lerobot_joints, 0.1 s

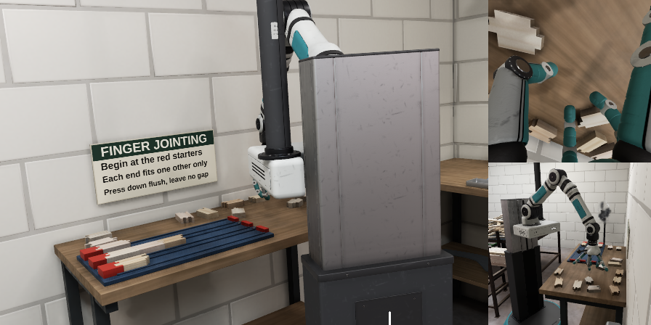R joints -6 44 101 1 35 -96, 591 62 66, -1 0 -100, -20 98 0, 60, tips 0 -38 147, 113 -37 129, 22 31 147, -22 31 147, -111 -36 131. Torso joints 785. Base. Camera -995 413 439, 98 -16 -15, -17 -98 -7
{"j1.pos": -6.5, "j2.pos": 43.9, "j3.pos": 101.4, "j4.pos": 0.5, "j5.pos": 35.2, "j6.pos": -95.6, "grip.pos": 38, "thumb_x.pos": 0.0, "thumb_y.pos": -38.1, "thumb_z.pos": 147.0, "index_x.pos": 112.8, "index_y.pos": -36.6, "index_z.pos": 129.3, "middle_x.pos": 22.2, "middle_y.pos": 31.0, "middle_z.pos": 146.9, "ring_x.pos": -22.2, "ring_y.pos": 30.9, "ring_z.pos": 147.1, "little_x.pos": -111.2, "little_y.pos": -36.3, "little_z.pos": 130.7, "t1.pos": 784.6, "forward.pos": 0.0, "left.pos": 0.0, "turn_left.pos": 0.0}

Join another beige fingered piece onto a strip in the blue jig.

{"j1.pos": -0.8, "j2.pos": 48.0, "j3.pos": 93.4, "j4.pos": 0.0, "j5.pos": 38.7, "j6.pos": -112.2, "grip.pos": 38, "thumb_x.pos": 0.0, "thumb_y.pos": -38.2, "thumb_z.pos": 147.0, "index_x.pos": 112.8, "index_y.pos": -36.3, "index_z.pos": 129.3, "middle_x.pos": 22.2, "middle_y.pos": 31.1, "middle_z.pos": 146.9, "ring_x.pos": -22.2, "ring_y.pos": 31.0, "ring_z.pos": 147.0, "little_x.pos": -112.5, "little_y.pos": -36.7, "little_z.pos": 129.4, "t1.pos": 784.5, "forward.pos": -0.2, "left.pos": 0.1, "turn_left.pos": 0.0}
